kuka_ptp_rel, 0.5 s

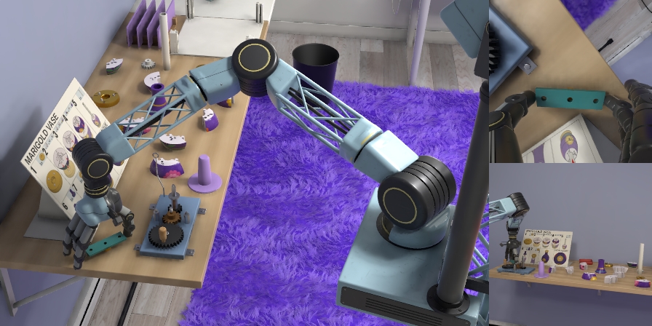R joints 24 71 64 83 -67 68 -8, 826 150 28, 2 -1 -100, 52 85 0, 112, tips 0 -70 176, 30 95 176, 0 66 179, -30 95 176. Torso joints 486. Base. Camera -52 1368 1388, 29 -74 -60, -93 -36 0

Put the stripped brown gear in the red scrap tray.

GRIP(126.6)
SET_thumb({thumb_x 0.0, thumb_y -4.6, thumb_z -0.2})
SET_index({index_x 0.0, index_y 22.0, index_z -13.8})
SET_middle({middle_x 0.0, middle_y 5.3, middle_z 0.3})
SET_ring({ring_x 0.0, ring_y 24.5, ring_z -14.8})
